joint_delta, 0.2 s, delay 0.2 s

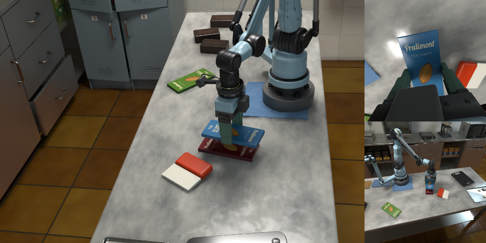R joints -27 6 135 0 90 -104, 269 137 969, -1 0 -100, 76 65 -1, 69. Camera 739 1073 1757, -27 -77 -58, -91 40 -9

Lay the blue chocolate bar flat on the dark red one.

R523525543498499458495
